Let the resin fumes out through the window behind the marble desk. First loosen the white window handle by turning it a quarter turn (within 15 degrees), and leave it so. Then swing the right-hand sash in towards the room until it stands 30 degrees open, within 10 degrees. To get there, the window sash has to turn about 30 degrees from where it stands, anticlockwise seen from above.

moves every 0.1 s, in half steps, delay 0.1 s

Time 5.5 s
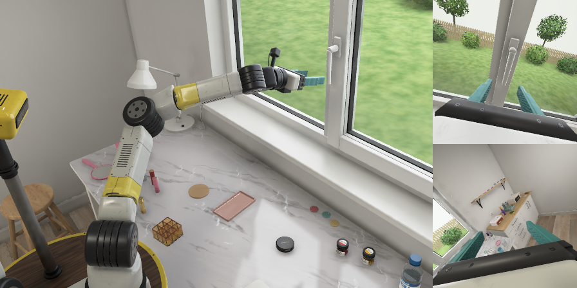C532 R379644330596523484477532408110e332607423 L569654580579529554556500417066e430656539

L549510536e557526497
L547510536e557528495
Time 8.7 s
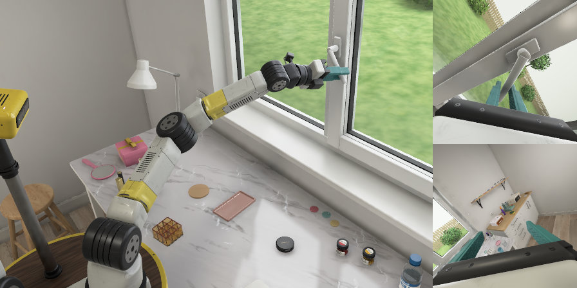C532 R379644330596523484477532408110e332607423 L593654580589522539542427446022e453672538

L522442461468506469500
L520440465468504469500
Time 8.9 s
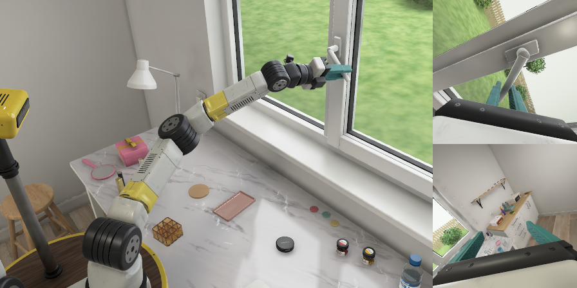C532 R379644330596523484477532408110e332607423 L595651577591519536535418455021e454674538

L517438470468504469500
L514438474468502469500
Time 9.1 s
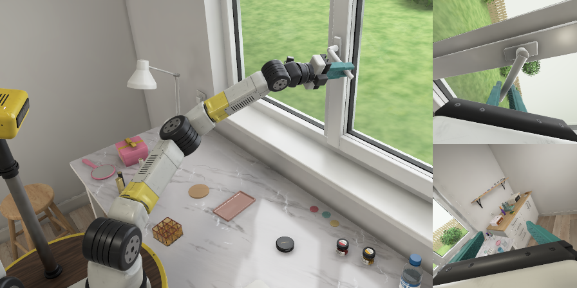C532 R379644330596523484477532408110e332607423 L596648575593516534528411465021e455675538

L510436477468502469500
L509436481468502469500e524514492
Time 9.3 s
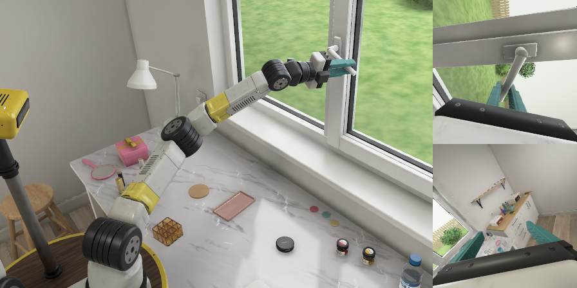C532 R379644330596523484477532408110e332607423 L597645574594512532521405476020e456676537

L506436485466502468500e524516492
L504438488468502471500e522512491
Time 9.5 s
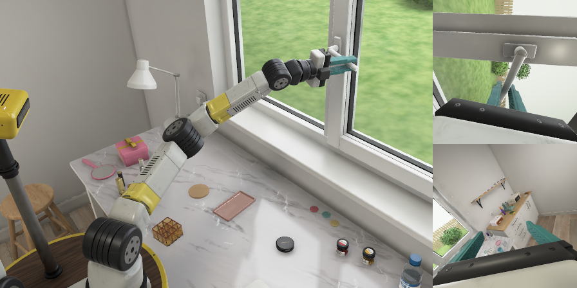C532 R379644330596523484477532408110e332607423 L598641573595507531511401490019e457678537

L502444490478502474500
R496500499 L501452492487500482500
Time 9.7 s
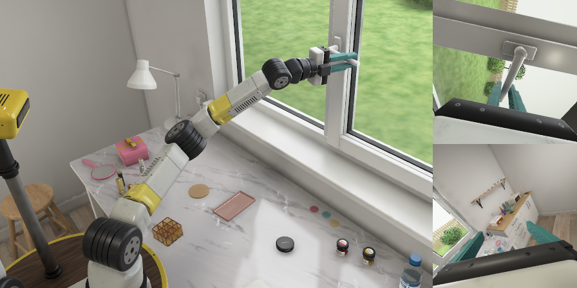C532 R379644330596523484477532408110e332607423 L598638572595503531503400502019e459679537

L499460494492500487500
hold
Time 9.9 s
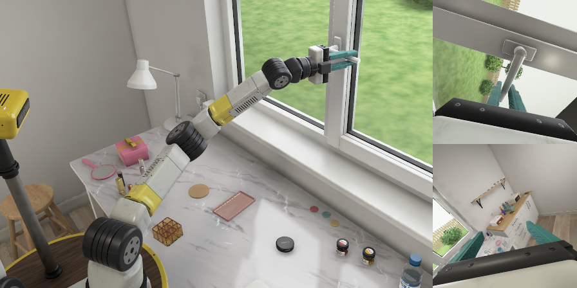C532 R379644330596523484477532408110e332607423 L598636572595501531499400507019e459680537

hold
L495468491499500492500
L490472486503498492500
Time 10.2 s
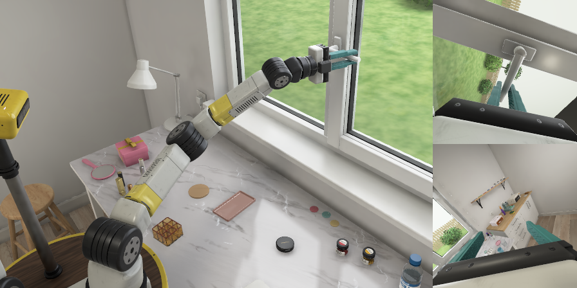C532 R379644329596523484477532408110e332607423 L598636572595501531499400508019e459680537

L477476476507496495500
L466482468510496500500
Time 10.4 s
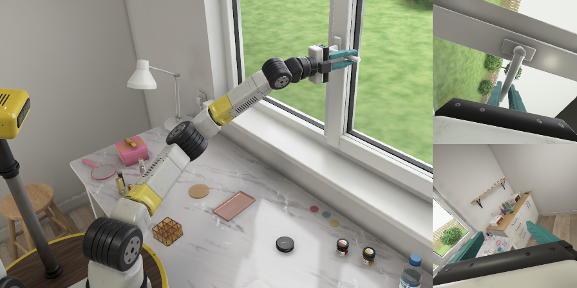C532 R379644330596523484477532408110e332607423 L598636572595501531499400507019e458680537

L456484459508494501500
L451486452504492499500e459484516
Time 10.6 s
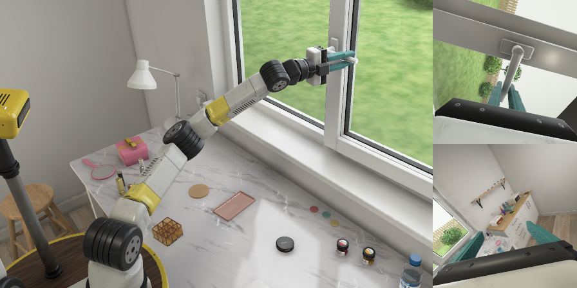C532 R379644330596523484477532408110e332607422 L596636570594501534499400504018e455680539

L448482445502490498500e453474513
L447482441500490498500e454464507
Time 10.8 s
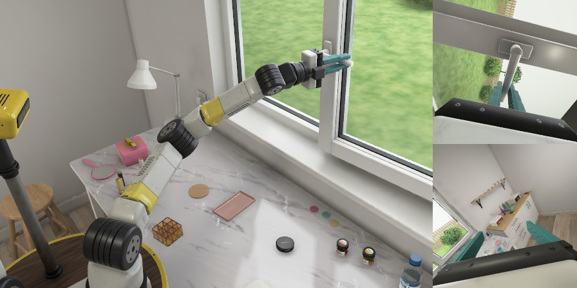C532 R379644329596523484477532408110e332607422 L591636565593501537501400501017e450679541

L445482437501490496500e463470504
L448482433501492496500
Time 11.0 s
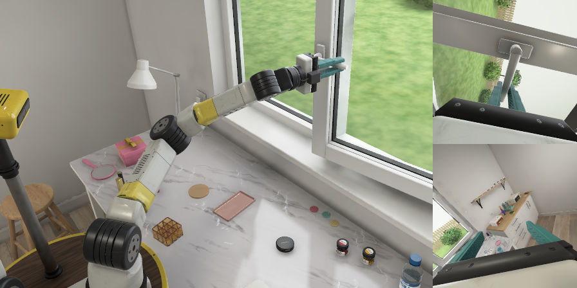C532 R379644329596523484477532408110e332607423 L583636558590501543502400500017e445675542

L452482434500492498500
L454482432500490498500
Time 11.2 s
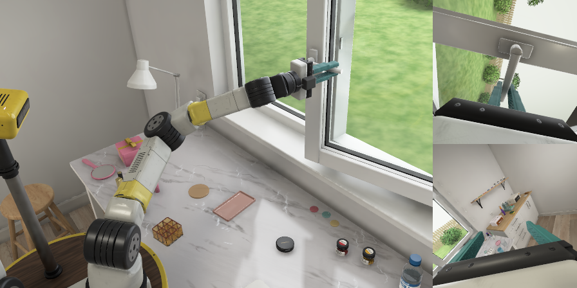C532 R379644329596523484477532408110e332607423 L577636551588501547501400500017e441672543

L454482430501490496500e503482492
L457482426501490496500
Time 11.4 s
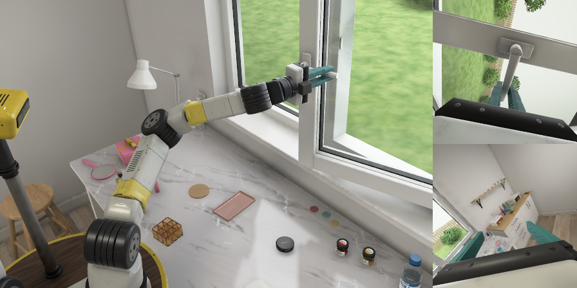C532 R379644329596523484477532408110e332607423 L572636544585502552502400500017e440669542

L461482427501490496500
L465482428501490496500e517472480
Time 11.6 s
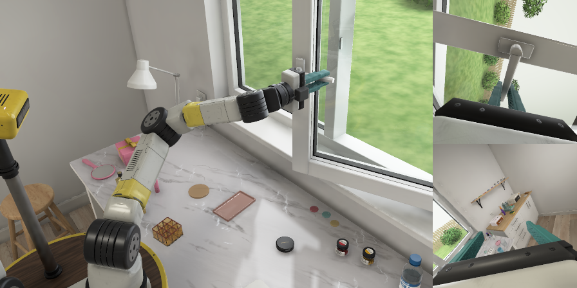C532 R379644329596523484477532408110e332607423 L567636537583502556502400501017e441667541

L471482437501492496500
L478482448503496496500
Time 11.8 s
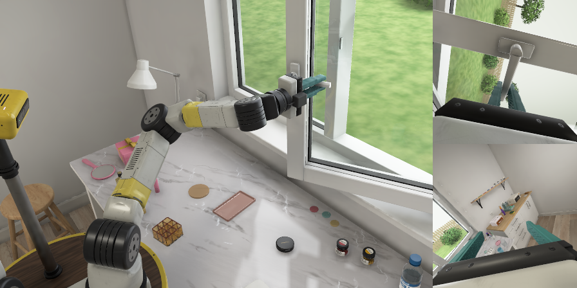C532 R379644329596523484477532408110e332607423 L563636529580502560502400501017e443663538

L487482466503498496500
L493482479
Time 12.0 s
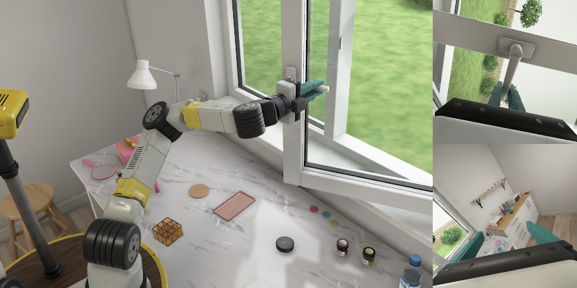C532 R379644329596523484477532408110e332607423 L561636524578502563502400501017e444660536

L498482488
hold
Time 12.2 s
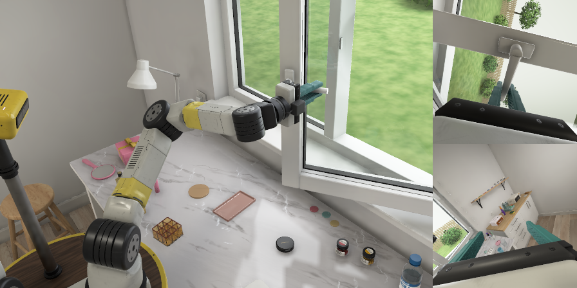C532 R379644329596523484477532408110e332607423 L560636522577502564502400501017e445659535

L499482494
hold
L499488494501502496533
hold
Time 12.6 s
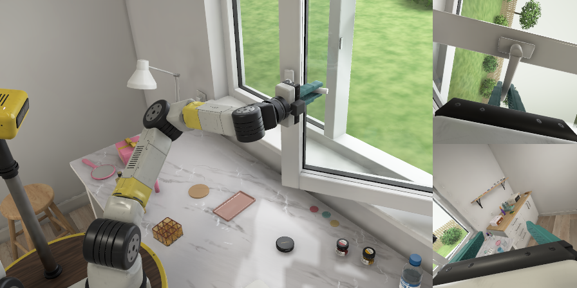C532 R379644330596523484477532408110e332607423 L560636522577502564502400501017e445659535

hold
hold
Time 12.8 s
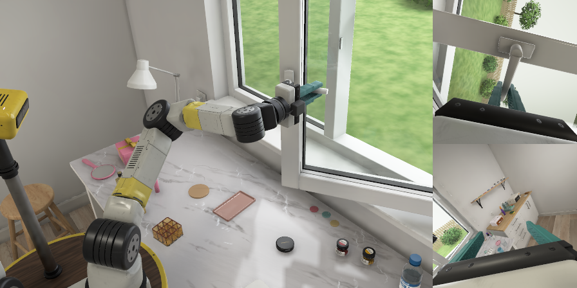C532 R379644329596523484477532408110e332607423 L559636521577502564502400501017e445658535

hold
L500496500500502498500
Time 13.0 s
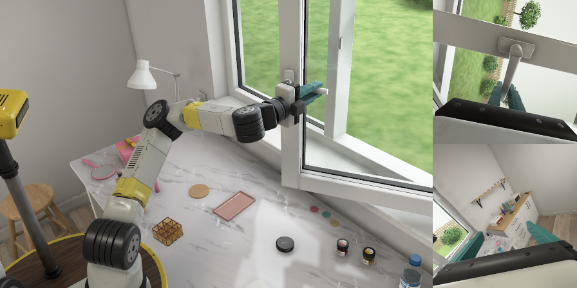C532 R379644329596523484477532408110e332607423 L559636521577502564502400501017e446658535

L497500504
hold
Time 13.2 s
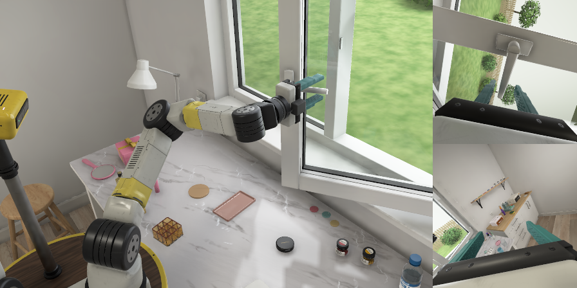C532 R379644329596523484477532408110e332607423 L560634520578501563501400500050e446658535

L496498501500500500505
L491498494500502500500
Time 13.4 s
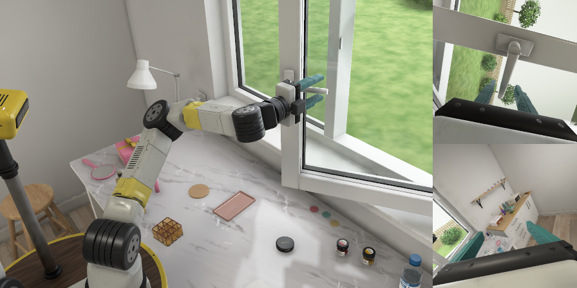C532 R379644329596523484477532408110e332607423 L560635521578500563500400500050e445659535

L482498483500504500515e495506505
L469498467500506500500e491504507
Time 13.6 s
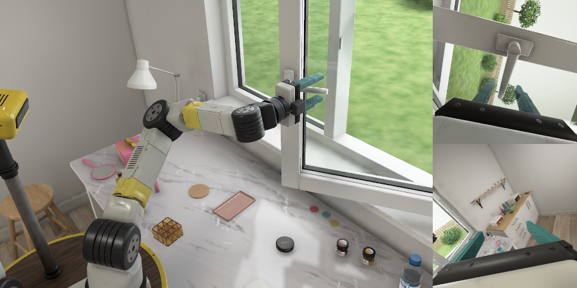C532 R379644329596523484477532408110e332607423 L560634520578500563500400500055e445659535

L459500453500510500520e485500506
L448498441500512498500e481498507
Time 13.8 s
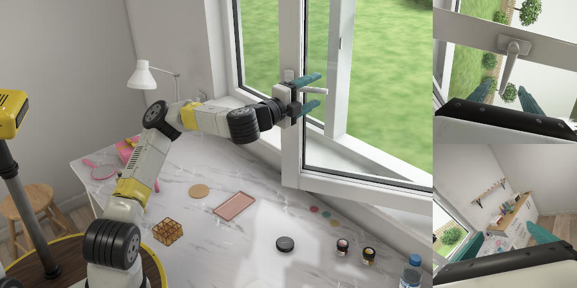C532 R379644329596523484477532408110e332607423 L557635517579500561501400500070e444659536

L443498434500514500516e483498505
L447498437500514500500e485496504
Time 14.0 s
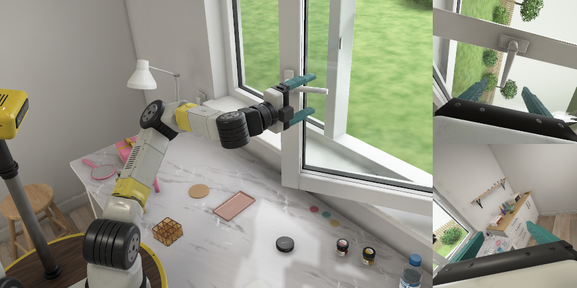C532 R379644329596523484477532408110e332607423 L551634510582500557500400500090e442659536

L453498448500512500505e490496500
L467498464500508500500e496496499
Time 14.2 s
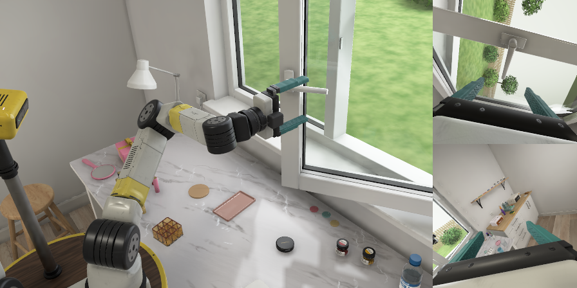C532 R379644329596523484477532408110e332607423 L546634503585500552500400500105e440659537

L479500478e498498500
L489500490500502500500
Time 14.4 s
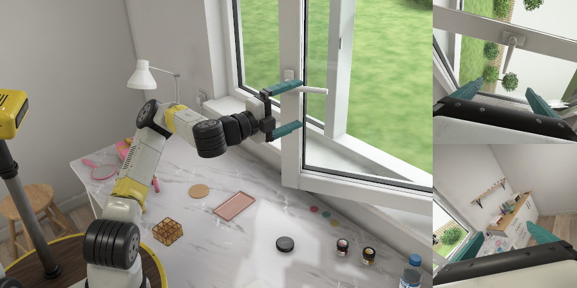C532 R379644329596523484477532408110e332607423 L542634498587500549500400500110e440658537

hold
hold
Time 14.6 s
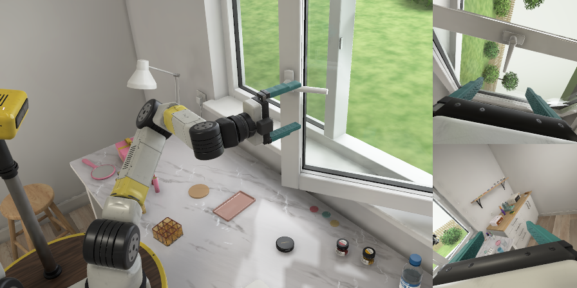C532 R379644329596523484477532408110e332607423 L541635497587500549500400500110e440658537

hold
hold
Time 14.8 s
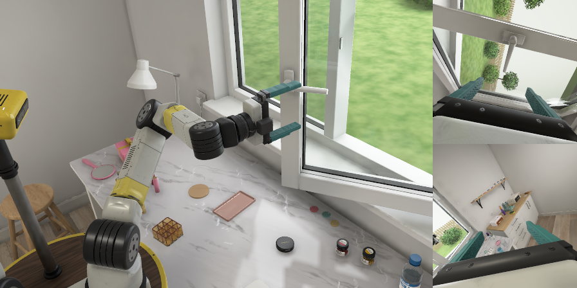C532 R379644329596523484477532408110e332607423 L541635497587500549500400500110e440658537

hold
L498498502
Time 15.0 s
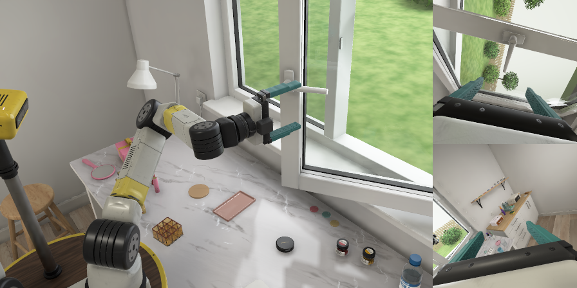C532 R379644329596523484477532408110e332607423 L541635497587500549500400500110e440658537

hold
hold
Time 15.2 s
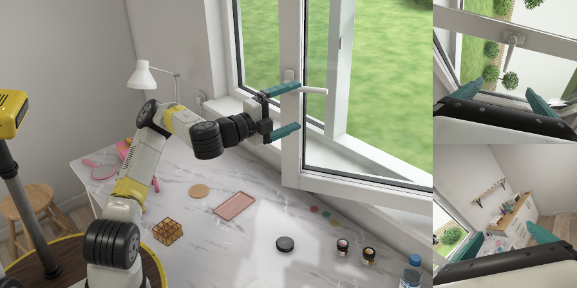C532 R379644329596523484477532408110e332607423 L541634497587500549500400500110e440658537

hold
hold
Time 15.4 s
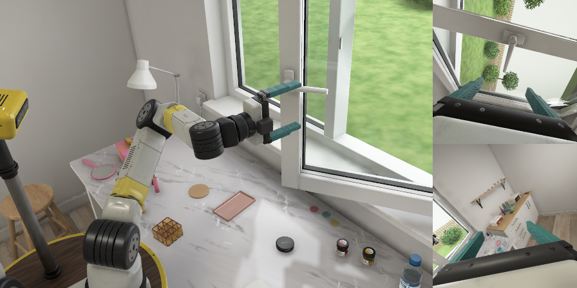C532 R379644329596523484477532408110e332607423 L541634497587500549500400500110e440658537

done
